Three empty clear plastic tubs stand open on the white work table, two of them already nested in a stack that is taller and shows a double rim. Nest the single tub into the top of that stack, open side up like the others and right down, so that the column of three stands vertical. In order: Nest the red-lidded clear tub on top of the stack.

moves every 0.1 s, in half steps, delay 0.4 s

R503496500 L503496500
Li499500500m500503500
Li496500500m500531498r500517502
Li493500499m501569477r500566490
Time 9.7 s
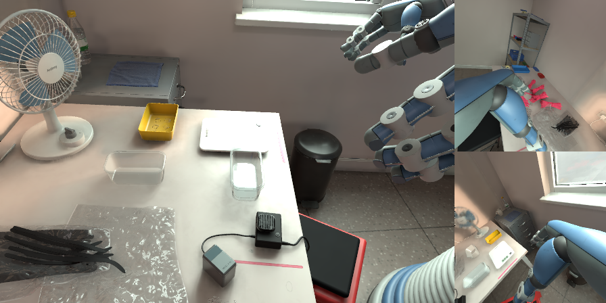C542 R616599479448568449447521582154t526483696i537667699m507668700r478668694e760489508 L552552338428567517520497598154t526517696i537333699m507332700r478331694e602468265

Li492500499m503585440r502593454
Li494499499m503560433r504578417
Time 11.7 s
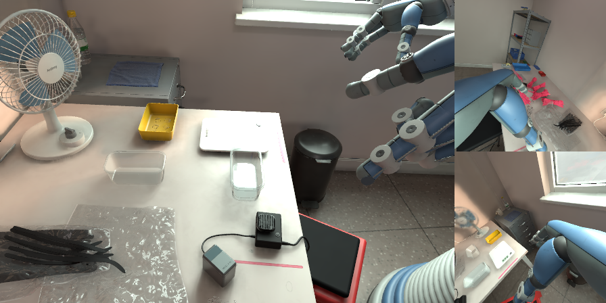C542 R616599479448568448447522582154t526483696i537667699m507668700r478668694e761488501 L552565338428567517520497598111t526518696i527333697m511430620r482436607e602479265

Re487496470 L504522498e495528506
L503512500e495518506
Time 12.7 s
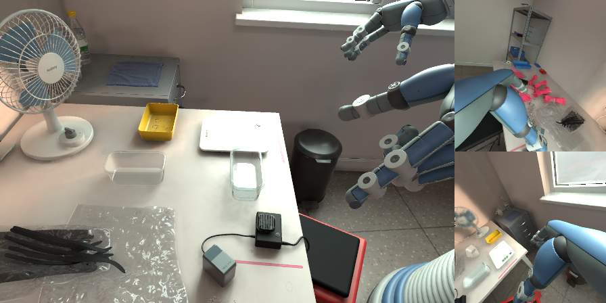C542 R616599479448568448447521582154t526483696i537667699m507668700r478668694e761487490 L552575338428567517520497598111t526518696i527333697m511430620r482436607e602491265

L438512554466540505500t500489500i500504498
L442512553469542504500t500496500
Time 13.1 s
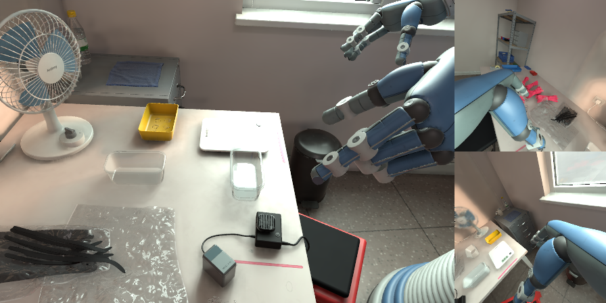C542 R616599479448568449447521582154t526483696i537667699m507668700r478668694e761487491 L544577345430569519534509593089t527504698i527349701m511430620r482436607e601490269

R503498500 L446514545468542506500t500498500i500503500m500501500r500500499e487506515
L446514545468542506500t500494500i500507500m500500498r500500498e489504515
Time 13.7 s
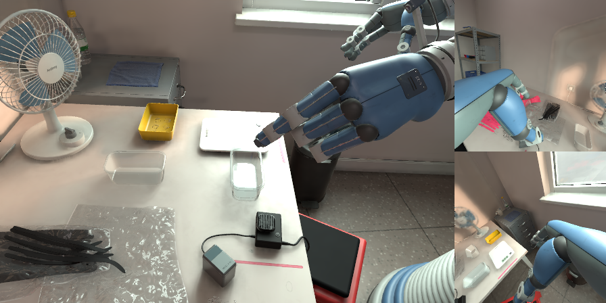C542 R616599479448568449447521582154t526483696i537667699m507668700r478668694e761487491 L530581357435573522561533572075t527494699i527356700m511430619r482436606e599489275

L451514542469540504500
L451516542469540504500
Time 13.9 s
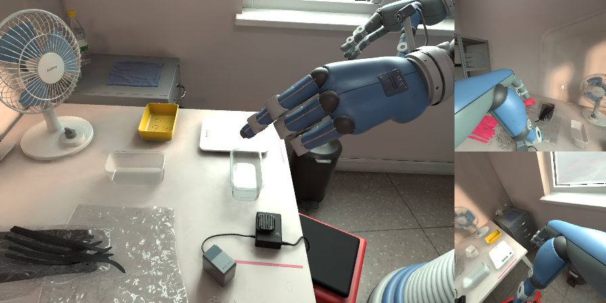C542 R616599479448568449447521582154t526483696i537667699m507668700r478668694e761487491 L525583361437574523568540561073t527493698i527358700m511430619r482436606e599489275

L451516542469542504500
L453516541469542504500
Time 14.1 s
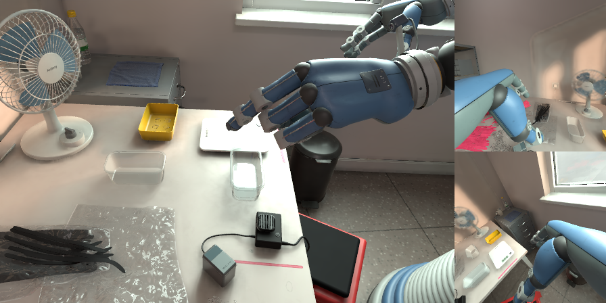C542 R616599479448568449447521582154t526483696i537667699m507668700r478668694e761487491 L521584364439576523574545550077t527495698i526355700m511430620r482436607e599489276

L454516539469542504500
L454518539469542504500e486508512
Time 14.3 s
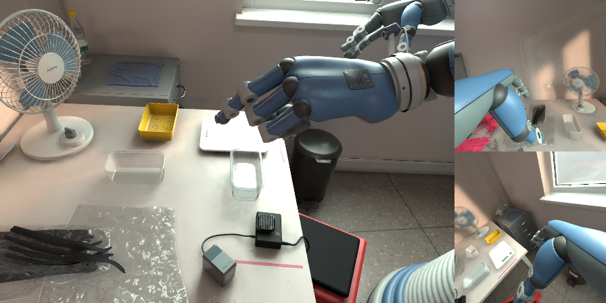C542 R616599479448568449447521582154t526483696i537667699m507668700r478668694e761487491 L517586367441577523579549537077t527495698i526355700m511430620r482436607e599489276

L455518541469542504500e484510515
L454518539468542506500e483510519
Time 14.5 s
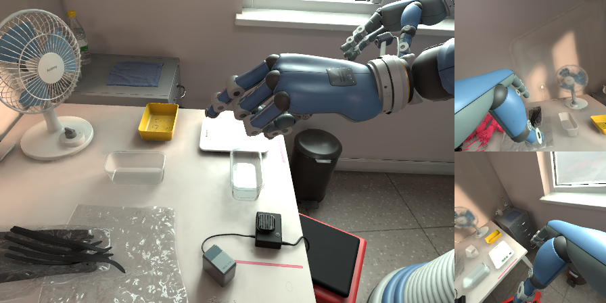C542 R616599479448568449447521582154t526483696i537667699m507668700r478668694e761487491 L513588371443579522582552524077t527495698i526355700m511430620r482436607e599488277

L454518539468540506500e481510524
L455520538469540504500e482510526
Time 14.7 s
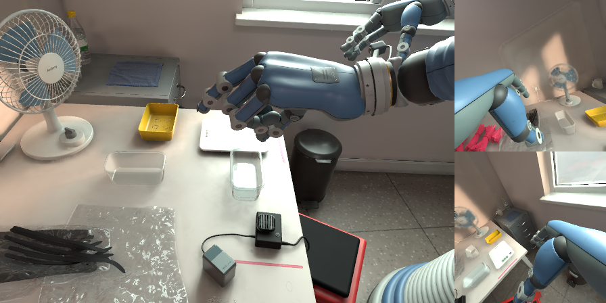C542 R616599479448568449447521582154t526483696i537667699m507668700r478668694e761487491 L510590374445580522583555510077t527495698i526355700m511430620r482436607e599488277

L454520539471540506500e479512529
L454522539471542506500e476514532
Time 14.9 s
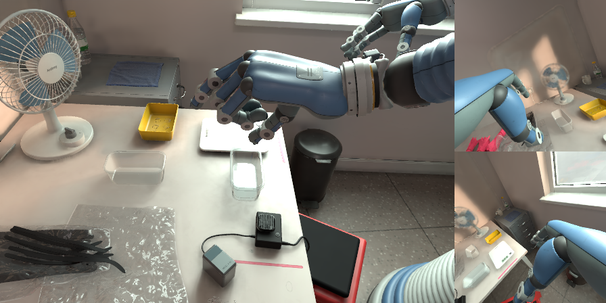C542 R616599479448568449447521582154t526483696i537667699m507668700r478668694e761487491 L506592377446582521583555496077t527495698i526355700m511430620r482436607e598488278

L454524539469542504500e472518537
L454522539469542504500e471520538
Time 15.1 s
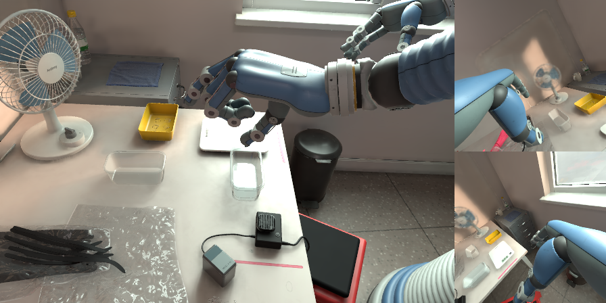C542 R616599479448568449447521582154t526483696i537667699m507668700r478668694e761487491 L502594380448583519581555482077t527495698i526355700m511430620r482436607e598488280

L454524539469540504500
L454524539471540506500
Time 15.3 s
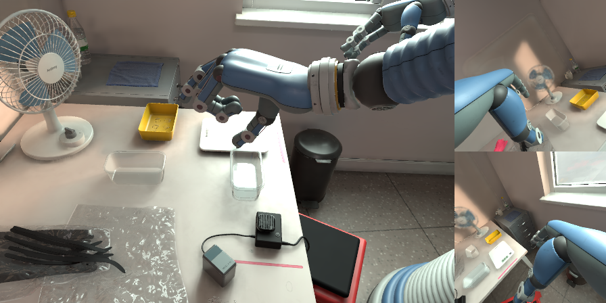C542 R616599479448568449447521582154t526483696i537667699m507668700r478668694e761487491 L498596383449584517578554469077t527495698i526355700m511430620r482436607e597488282

L454526539471540506500
L454528539471540506500
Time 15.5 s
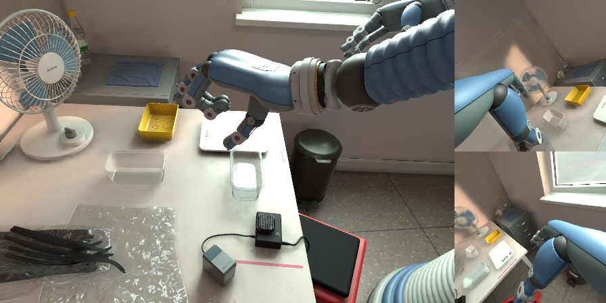C542 R616599479448568449447521582154t526483696i537667699m507668700r478668694e761487491 L494598386450585516574551455077t527495698i526355700m511430620r482436607e596489284

L451528539471542506500
L451532539469542504500
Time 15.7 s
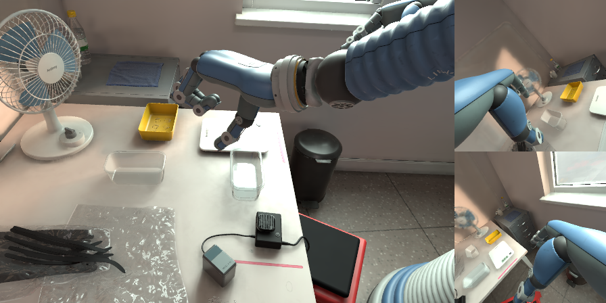C542 R616599479448568449447521582154t526483696i537667699m507668700r478668694e761487491 L491600389451586513568547443077t527495698i526355700m511430620r482436607e595489288

L450534538471540506500
L450536541471540506500
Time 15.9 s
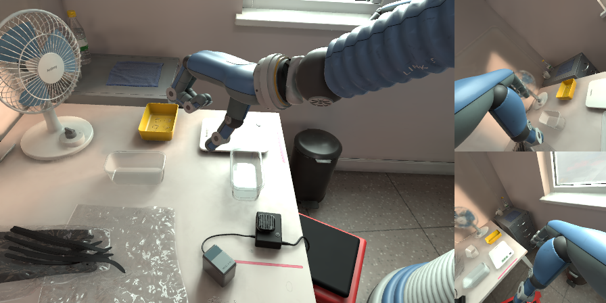C542 R616599479448568449447521582154t526483696i537667699m507668700r478668694e761487491 L487603392452587511561542432077t527495698i526355700m511430620r482436607e593490291

L448540540471540506500
L447542541471540506500
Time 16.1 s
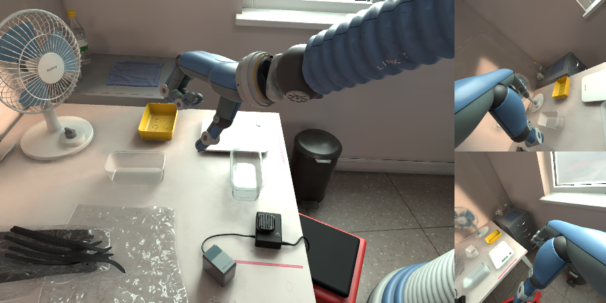C542 R616599479448568449447521582154t526483696i537667699m507668700r478668694e761487491 L483605395452587509552536423077t527495698i526355700m511430620r482436607e590492295

L445548540471540506500
L444552538471540506500
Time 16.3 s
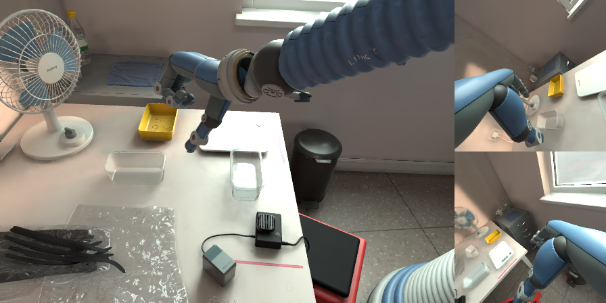C542 R616599479448568449447521582154t526483696i537667699m507668700r478668694e761487491 L479608398453588506543529414077t527495698i526355700m511430620r482436607e587496299

L442558534472540507500
L441566533476532506500
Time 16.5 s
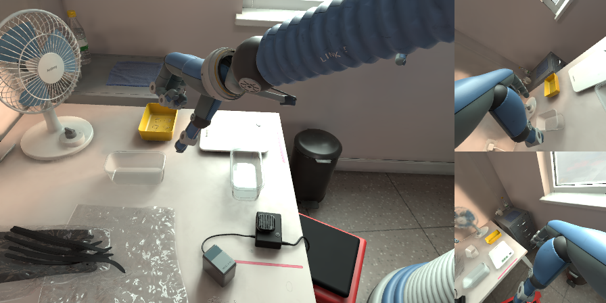C542 R616599479448568449447521582154t526483696i537667699m507668700r478668694e761487491 L475612401453588504533521408077t527495698i526355700m511430620r482436607e583500302

L441574527485524505500
L450574520493514505500
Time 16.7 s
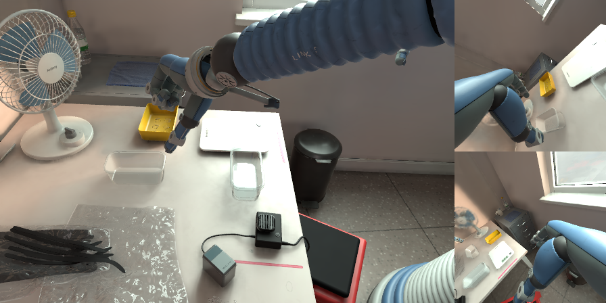C542 R616599479448568449447521582154t526483696i537667699m507668700r478668694e761487491 L470616404452588501522513403077t527495698i526355700m511430620r482436607e580506307

L460566512
L476544506502502504500
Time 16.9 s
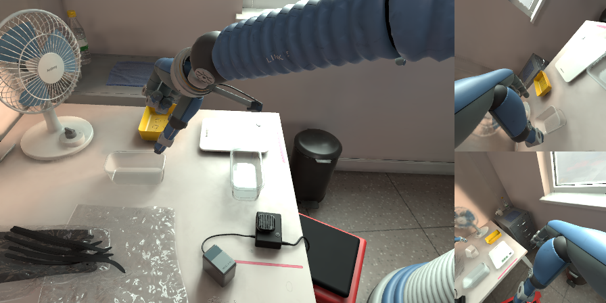C542 R616599479448568449447521582154t526483696i537667699m507668700r478668694e762487491 L465620407452587499511505401077t527495698i526355700m511430620r482436607e576514311

hold
L499504501
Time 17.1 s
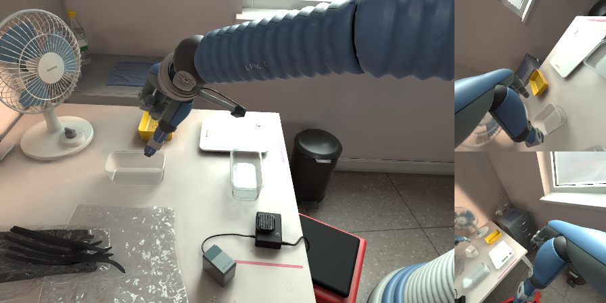C542 R616599479448568449447521582154t526483696i537667699m507668700r478668694e762487491 L460626409451587497505500400077t527495698i526355700m511430620r482436607e572522317

hold
hold
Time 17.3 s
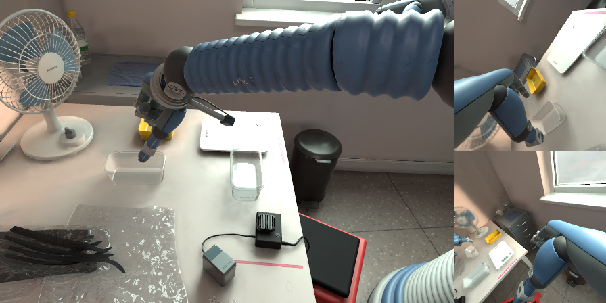C542 R616599479448568449447521582154t526483696i537667699m507668700r478668694e762487491 L457632410451587497503499400077t527495698i526355700m511430620r482436607e570530320

hold
hold
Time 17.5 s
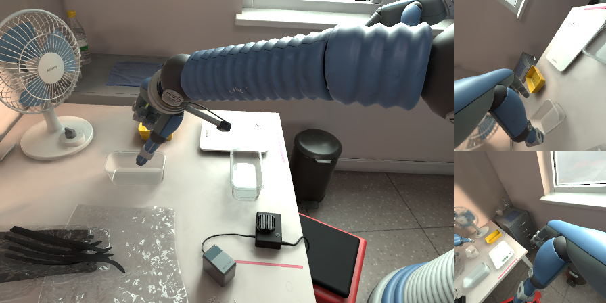C542 R616599479448568449447521582154t526483696i537667699m507668700r478668694e762487491 L456634410451587498503499400077t527495698i526355700m511430620r482436607e569533321

hold
L506492500
